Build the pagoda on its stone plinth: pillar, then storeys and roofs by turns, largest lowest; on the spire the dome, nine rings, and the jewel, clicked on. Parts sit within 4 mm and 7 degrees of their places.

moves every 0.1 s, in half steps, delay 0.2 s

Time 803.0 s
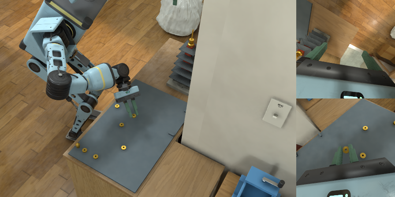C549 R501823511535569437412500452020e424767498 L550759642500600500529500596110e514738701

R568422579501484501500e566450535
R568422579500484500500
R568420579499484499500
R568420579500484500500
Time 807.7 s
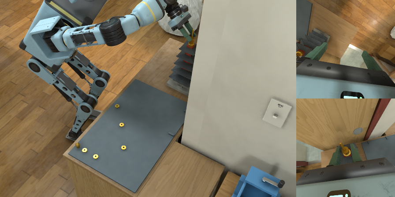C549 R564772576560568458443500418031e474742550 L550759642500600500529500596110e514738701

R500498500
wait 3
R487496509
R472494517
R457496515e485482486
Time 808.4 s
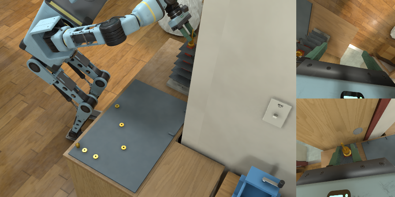C549 R564771576560568458443500418031e473742550 L550759642500600500529500596110e514738701

R446504506500504500500e479482476
R438524473501510501500e477496456
R434544441501514501500e470510433
R428560420500516500500e463518423
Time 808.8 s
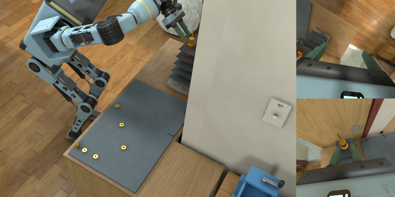C549 R552773577559568457441500419031e469739544 L550759643500600500529500596110e514738701

R424564415500516500500e453516421
R422562416501518501500
R421562418501518501500
R420564416500518503500
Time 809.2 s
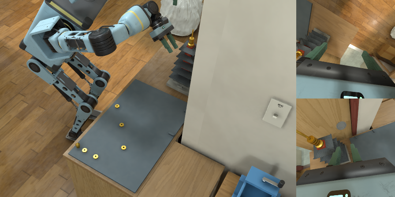C549 R538785561554568451433500426031e460743527 L550759642500600500529500596110e514738701

R421564415499518501500
R421562415500518500500e438532440
R422562416500518500503e434532444
R421562418500518500500e431540447
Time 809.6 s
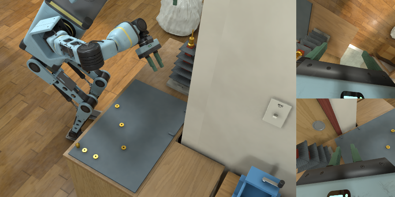C549 R518800541546569444422501437031e447751512 L550759642500600500529500596110e514738701

R421564418500518503500e426540451
R422562416499518501500
R421564418500518500500
R421562418500516500500
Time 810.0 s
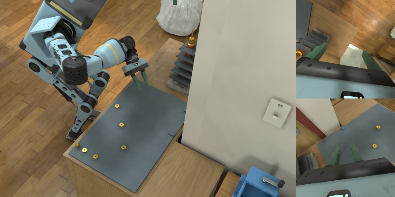C549 R503813525539569439416500446034e431760501 L550759642500600500529500596110e514739701

R422562419500516500500
R437562433500514500500e424534485
R452562449499512501500
R473546470
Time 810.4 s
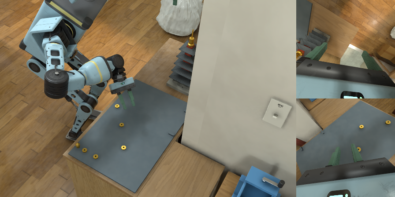C549 R485828507531569435409501458034e412770495 L550759642500600500529500596110e514739701

R488532489
R497518497
R500510500
hold
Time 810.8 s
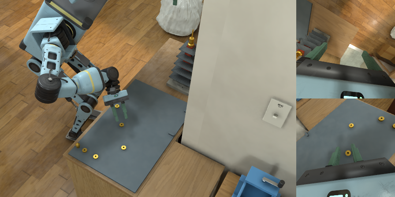C549 R481836503528569433408500461034e409773495 L550759642500600500529500596110e514739701

R500502500
hold
hold
R500516500
R500532500e506518500
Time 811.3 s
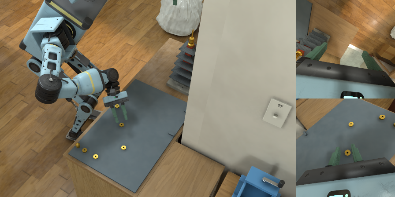C549 R481836503528569433408500461034e409773495 L550759642500600500529500596110e514739701

R500536500
R500534500
R500524500501500499500
R500514500
